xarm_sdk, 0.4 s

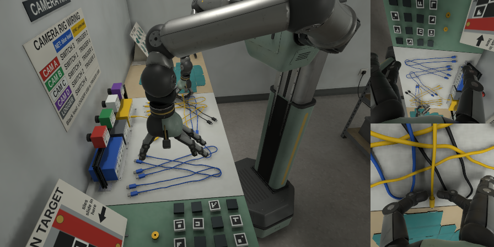R 311 -485 4, 12 -11 -99, 97 -18 14, 15, tips 0 -17 129, 23 98 133, 0 16 131, -23 100 131. L 645 279 335, 1 0 -100, 94 -33 1, 126, tips 0 76 145, 23 -102 129, 0 -74 147, -23 -102 129. Base. Camera 748 715 791, -27 -74 -62, -92 38 -5
right.set_servo_cartesian([310.5, -485.0, 3.7, 172.1, 4.9, 78.6])
right.set_gripper_position(102)
right.move_thumb(0.0, -16.9, 128.9)
right.move_index(23.0, 97.9, 133.3)
right.move_middle(0.0, 15.9, 130.8)
right.move_ring(-23.0, 100.3, 130.9)
left.set_servo_cartesian([644.7, 279.4, 334.6, 179.6, 0.0, 70.9])
left.set_gripper_position(850)
left.move_thumb(0.0, 75.5, 145.0)
left.move_index(23.0, -102.2, 129.2)
left.move_middle(0.0, -74.1, 146.5)
left.move_ring(-23.0, -102.2, 129.2)
base.move(0.0, 0.0, 0.0)

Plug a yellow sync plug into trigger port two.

right.set_servo_cartesian([310.5, -485.2, 8.7, 172.1, 4.9, 78.6])
right.set_gripper_position(82)
right.move_thumb(0.0, -15.7, 128.2)
right.move_index(23.0, 102.2, 129.1)
right.move_middle(0.0, 13.6, 129.8)
right.move_ring(-23.0, 102.2, 128.9)
left.set_servo_cartesian([644.8, 279.3, 334.6, 179.5, 0.0, 70.9])
left.move_thumb(0.0, 75.7, 144.9)
left.move_index(23.0, -101.9, 129.9)
left.move_ring(-23.0, -101.9, 129.9)
base.move(-0.1, 0.0, 0.0)
